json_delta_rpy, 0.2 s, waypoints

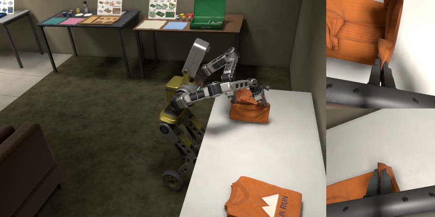R 598 66 946, 53 17 -83, 17 -98 -9, 5. L 389 29 947, 30 14 -94, 17 -98 -9, 5. Base. Camera 821 -1704 2133, -42 70 -57, 88 46 -9

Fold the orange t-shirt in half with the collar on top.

{"right": {"position": {"x": -6.3, "y": 27.5, "z": 22.6}, "rotation": {"roll": 1.2, "pitch": -2.9, "yaw": -0.5}, "grip": 0.00}, "left": {"position": {"x": -5.9, "y": 26.6, "z": 21.9}, "rotation": {"roll": 0.6, "pitch": -1.0, "yaw": 0.0}, "grip": 0.00}}
